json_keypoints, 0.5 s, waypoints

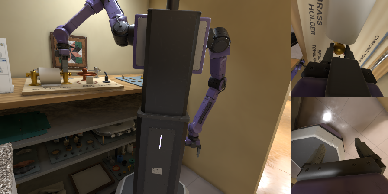R 199 -242 420, 0 0 -100, 0 -100 0, 94. L 120 616 958, 0 0 -100, 73 68 0, 37. Base. Camera -774 35 1082, 96 7 -27, 10 -99 7
{"right": {"points": [199.2, -242.2, 539.6, 199.2, -185.3, 419.6, 199.1, -299.3, 419.6]}, "left": {"points": [120.7, 615.5, 1078.1, 141.1, 634.9, 958.1, 99.4, 596.3, 958.2]}, "base": [0.0, 0.0, 0.000]}

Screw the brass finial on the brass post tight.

{"right": {"points": [199.2, -241.9, 539.9, 199.2, -184.9, 419.9, 199.2, -298.9, 419.9]}, "left": {"points": [120.6, 614.4, 1078.1, 154.7, 624.6, 958.0, 85.6, 605.1, 958.2]}}
